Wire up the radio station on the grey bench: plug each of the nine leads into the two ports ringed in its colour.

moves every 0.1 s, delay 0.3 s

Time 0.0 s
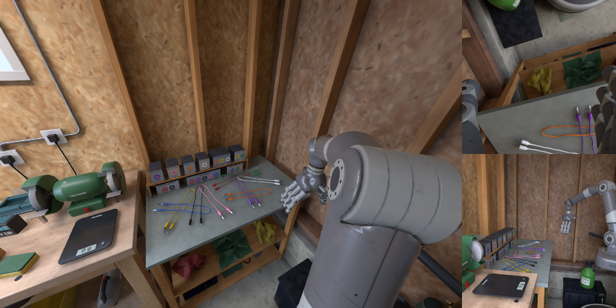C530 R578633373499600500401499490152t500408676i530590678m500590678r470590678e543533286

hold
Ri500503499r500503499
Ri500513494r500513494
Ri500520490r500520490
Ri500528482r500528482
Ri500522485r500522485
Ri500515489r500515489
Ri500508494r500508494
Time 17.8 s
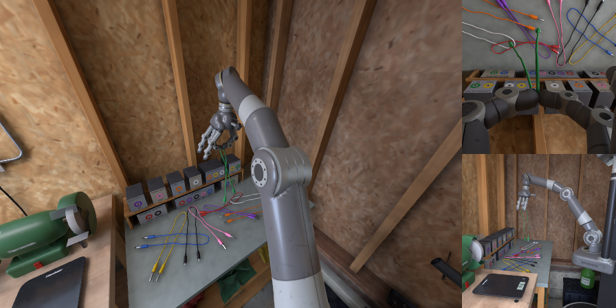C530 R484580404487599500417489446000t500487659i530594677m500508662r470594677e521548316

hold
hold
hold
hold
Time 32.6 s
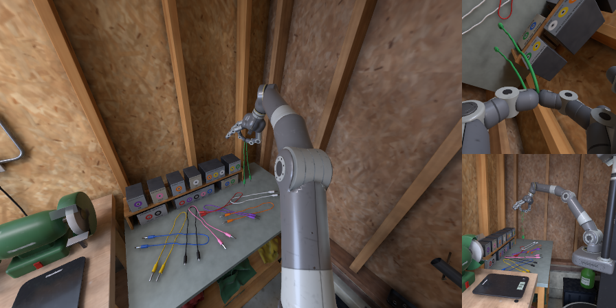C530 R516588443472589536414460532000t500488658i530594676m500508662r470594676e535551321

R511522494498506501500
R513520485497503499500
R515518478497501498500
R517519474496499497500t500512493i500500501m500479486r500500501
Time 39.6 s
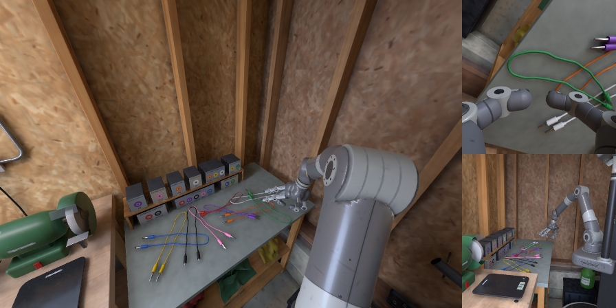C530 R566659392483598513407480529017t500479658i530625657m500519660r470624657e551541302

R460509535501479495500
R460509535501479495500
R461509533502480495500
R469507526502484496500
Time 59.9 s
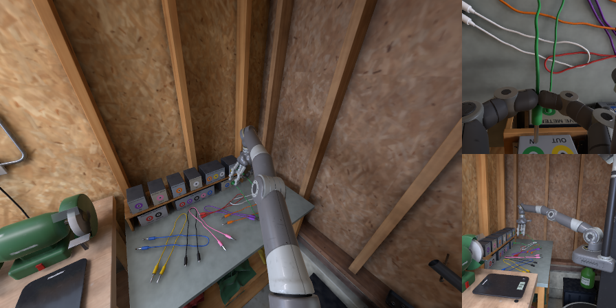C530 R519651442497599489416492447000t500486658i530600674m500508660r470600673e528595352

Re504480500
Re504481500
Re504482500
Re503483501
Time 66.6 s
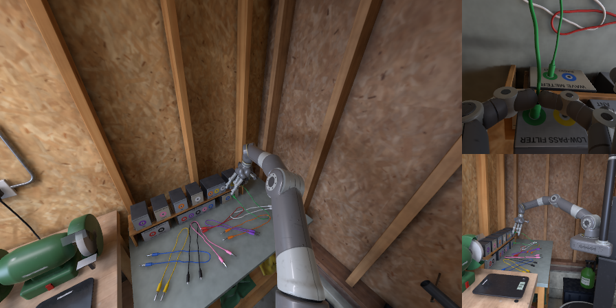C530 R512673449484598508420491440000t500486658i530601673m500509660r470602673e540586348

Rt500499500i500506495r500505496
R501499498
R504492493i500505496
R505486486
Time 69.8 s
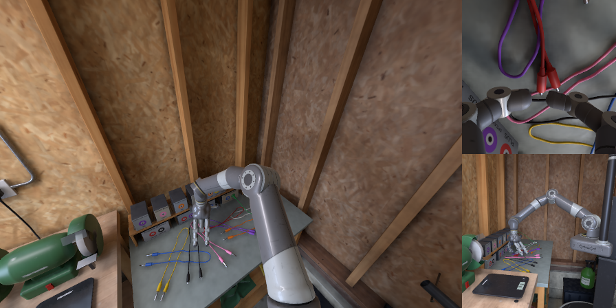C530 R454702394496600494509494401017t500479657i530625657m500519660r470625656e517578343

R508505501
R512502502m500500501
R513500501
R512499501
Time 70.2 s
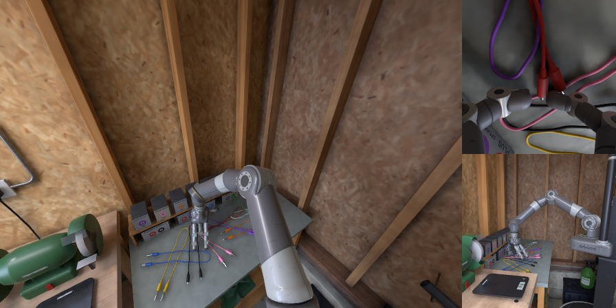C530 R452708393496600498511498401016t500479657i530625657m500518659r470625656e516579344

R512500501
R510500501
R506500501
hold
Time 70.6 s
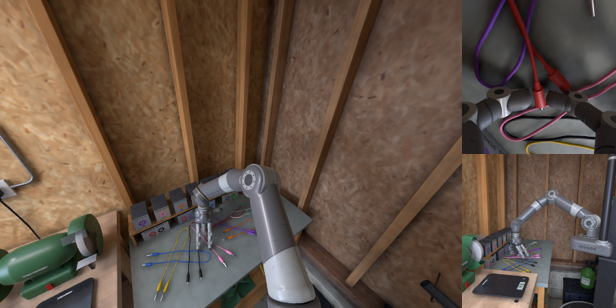C530 R456708393496600498511498401016t500479657i530625657m500519660r470625656e519579344

hold
hold
R505500503
R509500506
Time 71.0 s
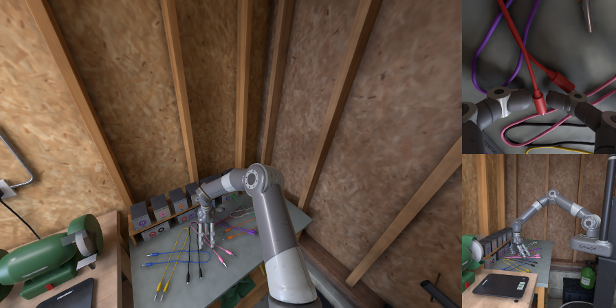C530 R460708394496600498511498401016t500479657i530625657m500518660r470625656e521578344

R507500505
hold
hold
hold
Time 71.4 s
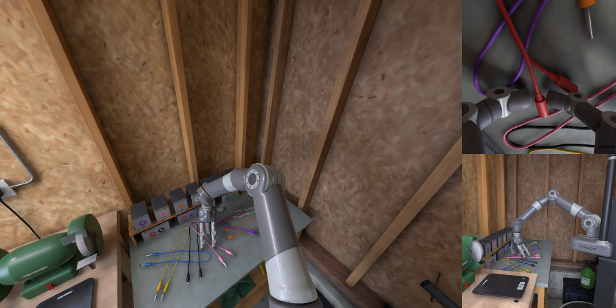C530 R462708395496600498511498401016t500479657i530625657m500518660r470625656e522578344

hold
R500501501
Rt500504501m500496500
R501501501t500505501m500495500
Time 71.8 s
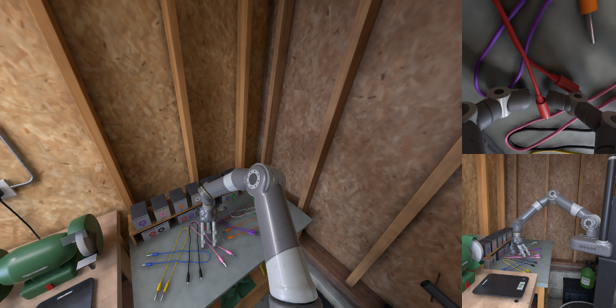C530 R462708395496600498511498401016t500479657i530625657m500518660r470625656e522578344

Rt500505500
Rt500504500m500495500
Rt500504500m500495500
Rt500501499i500499501m500496498r500499501
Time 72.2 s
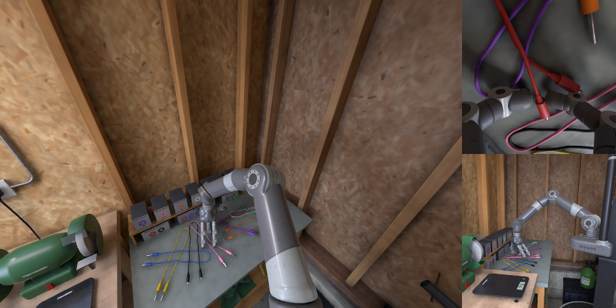C530 R462709396496600498511498401012t500481658i530625657m500516660r470625656e522579344

Rt500506496i500495504m500490494r500494505
Rt500509494i500493506m500485491r500493506
Rt500509495i500493506r500493506
Ri500492506m500486492r500492506
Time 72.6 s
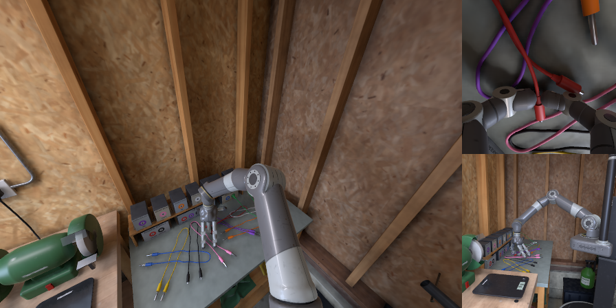C530 R463709396496600498511498401004t500485659i530625657m500512661r470625656e522579344

R499498500t500509495i500492506r500492506
R499490499i500492506m500486492r500492506
R497482498500501500500t500510495i500492505m500485492r500492505
R489479493500506500500i500492505m500485491r500492505
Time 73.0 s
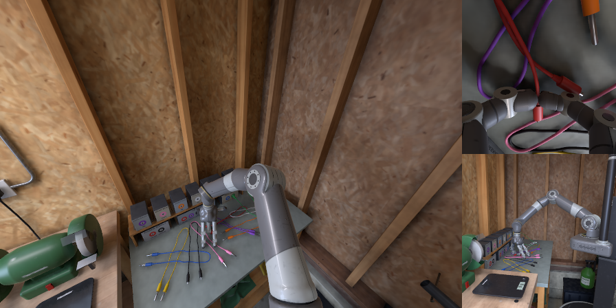C530 R463709396496600498511498401000t500486657i530619662m500509659r470618662e522579344

R479481487499511499500i500492505m500484491r500492505
R473484483499513499500t500511494i500492505m500483490r500492505
R471487482499514499500t500512493i500492504m500481488r500493504
R471488482498515499500r500496502
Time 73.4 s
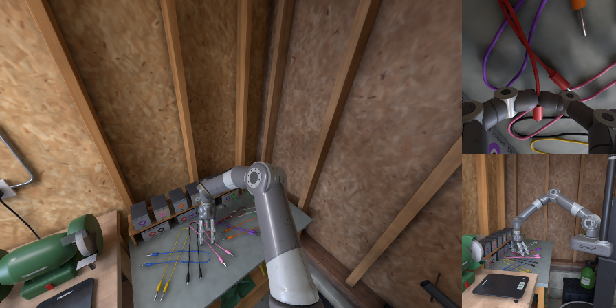C530 R460702394496600498507498400000t500486657i530608669m500509659r470607670e521575342

R471488482498515499500
R474489484499514499500t500512493i500496502r500498500
R478490486499512499500
R487495492499506500500r500497501
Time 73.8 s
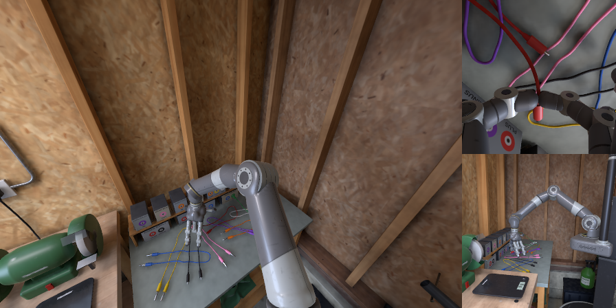C530 R448696387497600497485496401000t500487657i530599675m500509659r470599675e513571338

R496499498
R501500500
hold
R498500499500501500500
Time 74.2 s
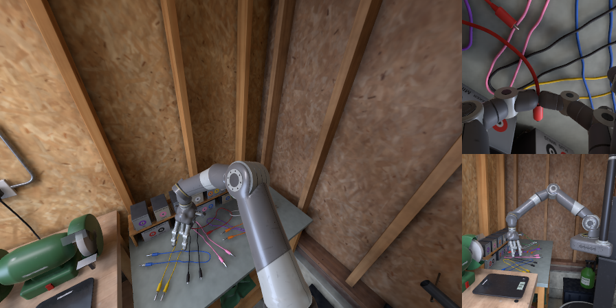C530 R438692381498600496468495405000t500487657i530595676m500509659r470597675e507569335

R488499494500506501500
R475498488500512502500
R465497484501516503500
R460498482501519503500
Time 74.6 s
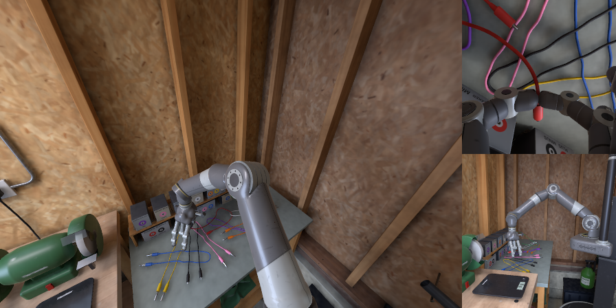C530 R438692381497600496468495406000t500487657i530595676m500509659r470596676e506569335

R458499480501520504500
R457500480501520504500
R457503481502521503500
R459509481502520503500
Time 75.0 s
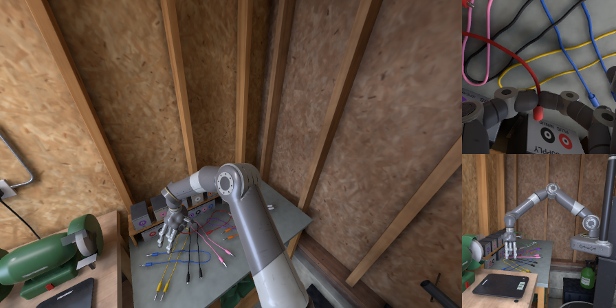C530 R424691374493600497446494416000t500487657i530595677m500509659r470595676e499569331

R466516484502518503500
R474520489502516503500
R482516499501510502500
R489509507
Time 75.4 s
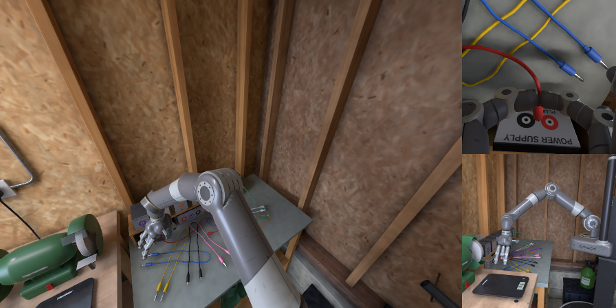C530 R407692367489599502425493434000t500487657i530595677m500509659r470595676e486570326

R496504508
hold
R500499500501500501500
hold
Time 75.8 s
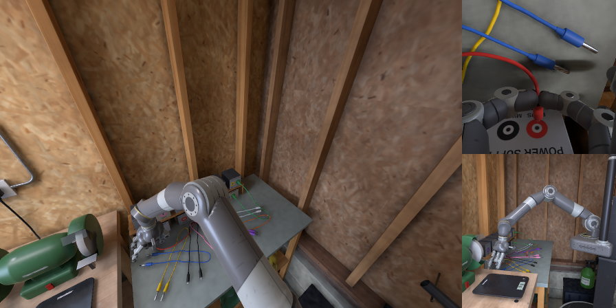C530 R396700365487599506414492450000t500487657i530595677m500509659r470595676e478576324

hold
R498499505498500499500m500482489r500499500
R495499510497499498500t500510494m500484491
R495502510497499499500t500509495m500486492
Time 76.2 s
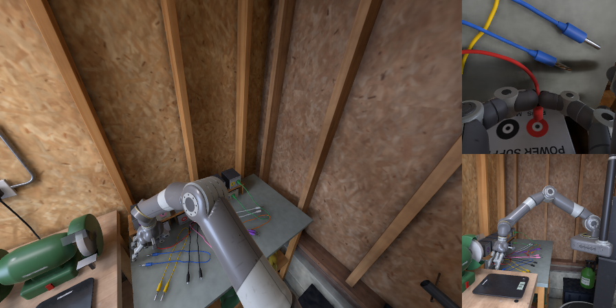C530 R395700365486599507414491450000t500487657i530595677m500509659r470595676e478576324

R496503507499500500500m500487493
R497501505501500501500t500508496
R497500503502499501500m500488494
R498500503502497501500t500507496
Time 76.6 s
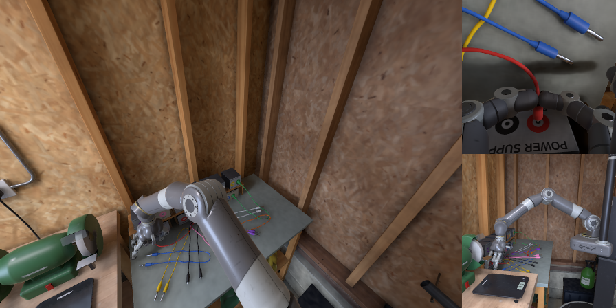C530 R394701368488599503414491449000t500487658i530595677m500509659r470594676e477580326

R499499502502496502500m500489494
hold
hold
R499499501501500500500
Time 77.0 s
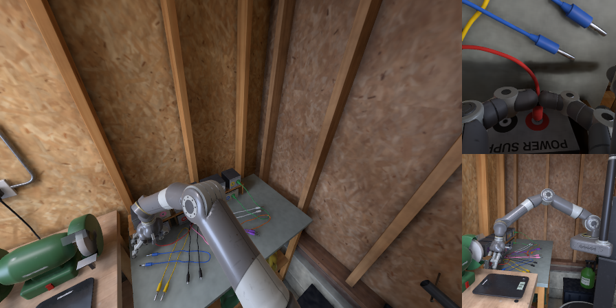C530 R392701370487599505416491447000t500486658i530595677m500509660r470594676e476581327

hold
hold
R497499505501498501500
R495499508502496501500
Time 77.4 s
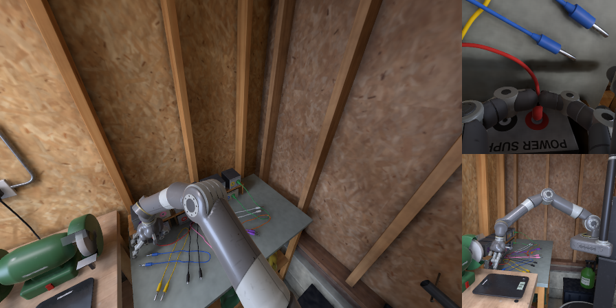C530 R393701370486599506417491445000t500486658i530595677m500509660r470594676e477580327

R494498510502495501500
R492496511502495502500
R494496510
hold
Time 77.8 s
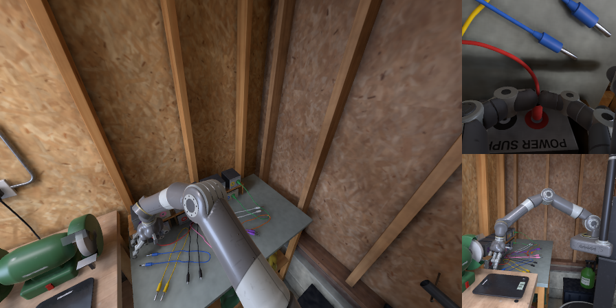C530 R392701370485599506418491444000t500486658i530595677m500509660r470594676e477581327

R498498505
R499498502
R500499500
R501499500
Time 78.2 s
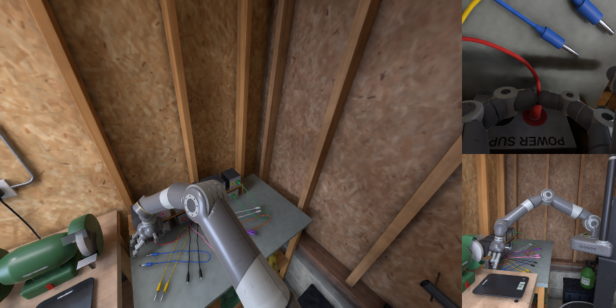C530 R391701372484598507421491440000t500486659i530595677m500509660r470594676e477582328

R501499500
R501499500
hold
hold
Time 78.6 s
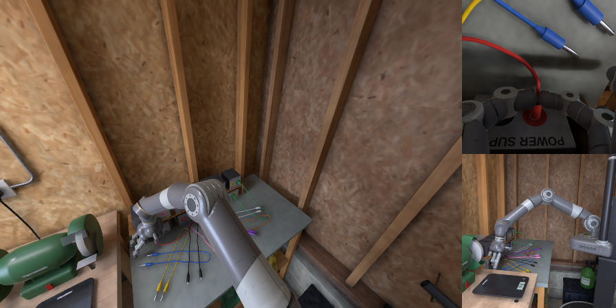C530 R391701371483598507421491440000t500486659i530595677m500509660r470594676e478581327

Rt500507496i500503498m500491495r500503499
Rt500501497i500514492m500498497r500515493
Rt500496499i500522487m500506500r500518490
Rt500494499i500521486m500509500r500521487
Rt500494500i500516489m500510501r500516489
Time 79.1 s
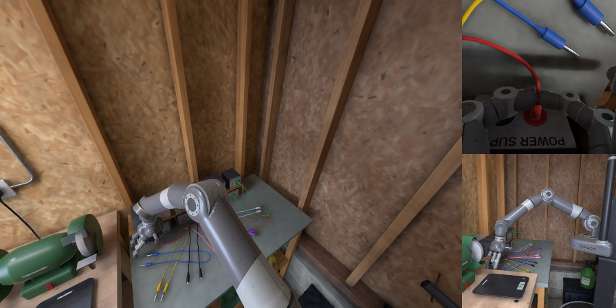C530 R392701371483598507421491440000t500486659i530596676m500509660r470596676e478581327

Ri500511491m500506501r500513490
Rt500498500
Rr500504496
R503496496
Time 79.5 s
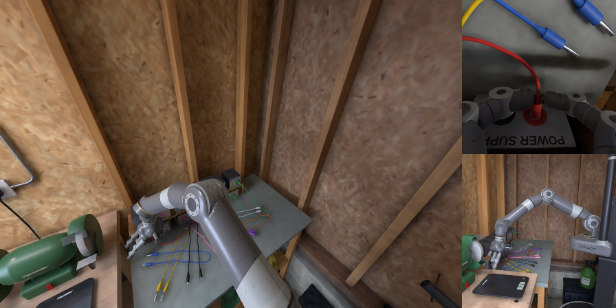C530 R392701371483598507421491440014t500480658i530620661m500518660r470619662e478580327

R508488489500499500500
R519484489500494500500
R534488495499486499500
R545495504498480499500
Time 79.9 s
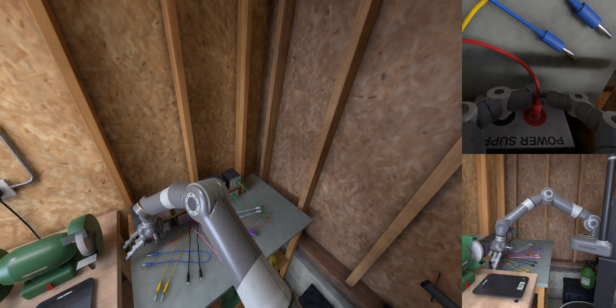C530 R393700369483598507421491439017t500479658i530624657m500519660r470624657e478579327

R550499510498476499500
R550500514498474498500
R549501518498474498500
R548501521498475498500
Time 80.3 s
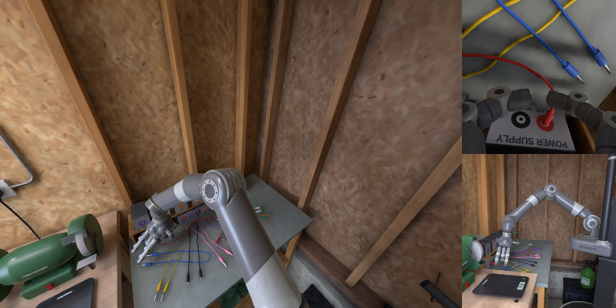C530 R408695369483598502437491422017t500479658i530624657m500519660r470625657e490571329

R547501523499475498500
R546500523499475497500
R546501524499475497500
R544501524499475498500
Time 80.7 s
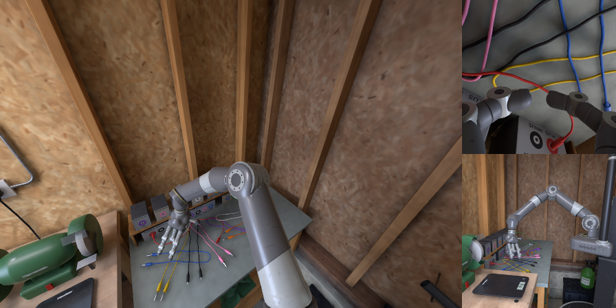C530 R430695377486599494473491404017t500479658i530624657m500519660r470625657e507571336

R544500523500475498500
R539500519500478497500
R530500514500484498500
R518500508500490499500
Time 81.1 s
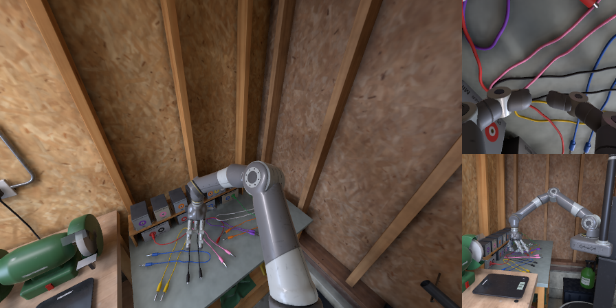C530 R450696387492599489511490401017t500479658i530624657m500519660r470625657e520574341

R508500503500496499500
hold
hold
hold
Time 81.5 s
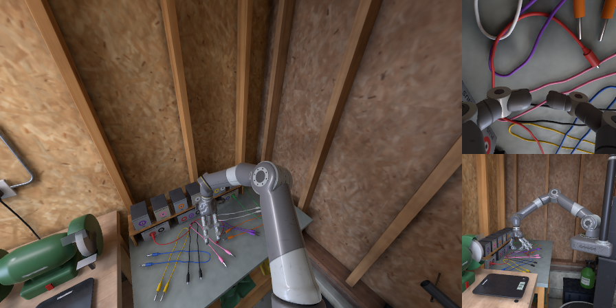C530 R462696392496599488532490406017t500479658i530624657m500519660r470625657e526576343

R510500492502496500500
R521500484503491501500e521485491
R531498478504488502500e533483489
R535499476504486502500e542487488
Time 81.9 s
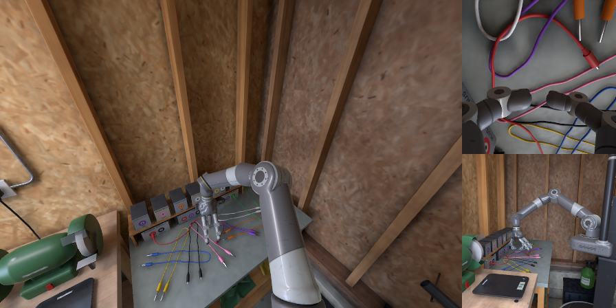C530 R463696392497599488533490406017t500479658i530624657m500519660r470625657e526576343

R529500479503488501500e540494491
R520500485502492501500e531499494
R510500492501496501500e517501497
hold
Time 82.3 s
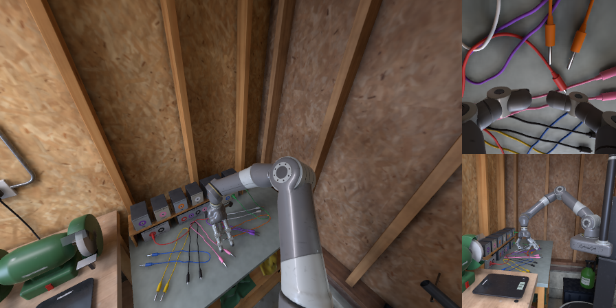C530 R476696382496600494551497414017t500479658i530624657m500519660r470625657e540569338

hold
hold
R500512500496507498500
R499524499493513497500
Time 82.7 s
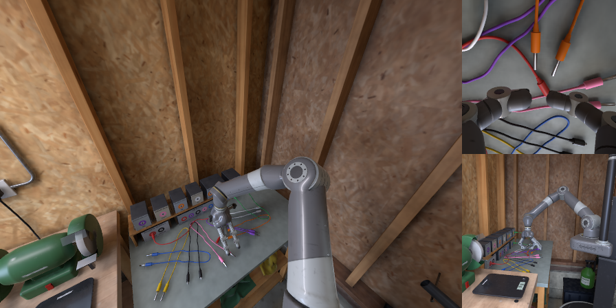C530 R480696379495600496556499417017t500479658i530624657m500519660r470625657e548569336

R499527500494512497500
R500523500497508498500
R500516499
R500512500500501500500
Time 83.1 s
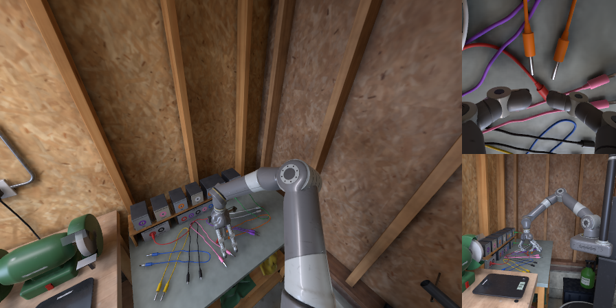C530 R480702379497599489545491411017t500479658i530624657m500519660r470625657e546573339

R500506500
hold
Rm500499500
Rt500503501m500496500
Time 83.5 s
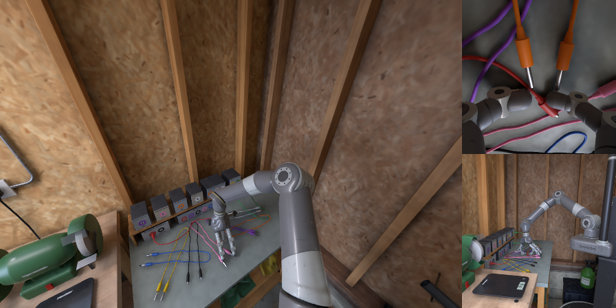C530 R480709379498599487540489409016t500480657i530624657m500519660r470625657e544578343

Rt500504501m500495500
Rm500495500
Rt500504501m500498500
Rm500501500
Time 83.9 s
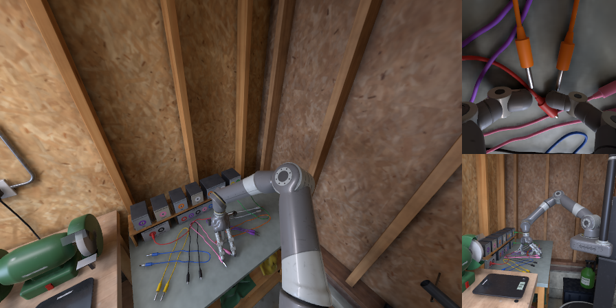C530 R480709379498599488540490409015t500480657i530624657m500518660r470625657e544578343

Rt500503501
Rt500503501
Rt500504500
Rt500504500
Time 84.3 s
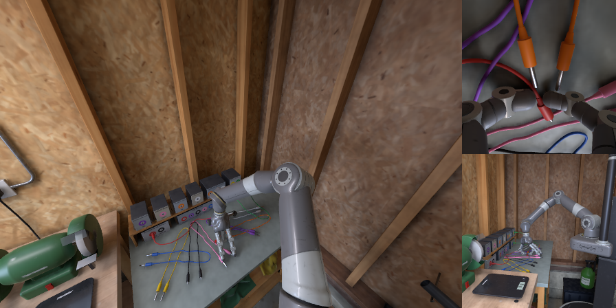C530 R480709379498599488540490409007t500484658i530624657m500515660r470625657e544578343

Rt500504500
hold
Rt500503500
Rt500503500
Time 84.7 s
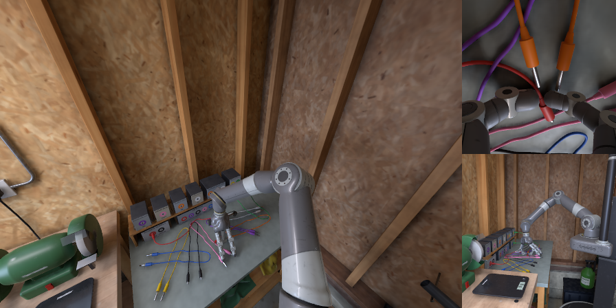C530 R480709379498599488540490409005t500488657i530624657m500516661r470625657e544578343

Rt500503500
Rt500503500
Rt500503500
Rt500503500
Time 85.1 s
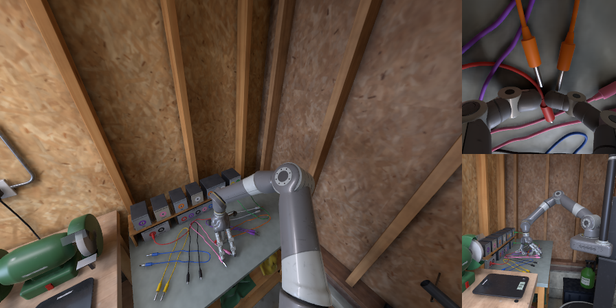C530 R480709379498599488540489409003t500491658i530624657m500517661r470625657e544578343

Rt500501499i500499501m500495498r500499501
Rt500505496i500495504m500487493r500495504
Rt500509493i500493506m500480488r500493506
Ri500492506m500481489r500492506
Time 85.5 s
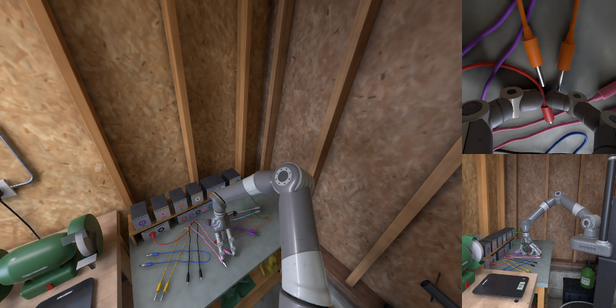C530 R480709379498599488540489409002t500492658i530624657m500517661r470625657e544578343

Rt500506496i500492506m500488494r500492506
R500499500t500503498i500492506m500493497r500492506
R499492500t500501499i500492505m500496499r500492505
R498484500500501500500i500494504
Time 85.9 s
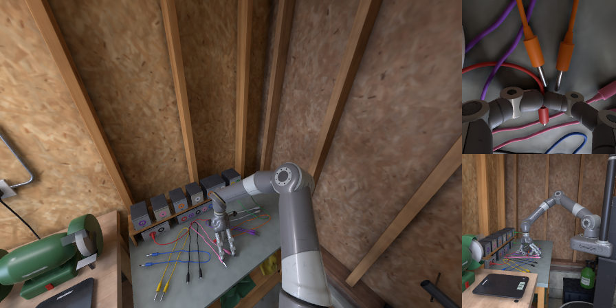C530 R480709379498599487540489409000t500493657i530618662m500514659r470618662e544578343

R494479497500506499500r500496503
R489478494501511499500i500500501
R484480490501515499500i500501500r500500501
R482483489500517499500r500501500
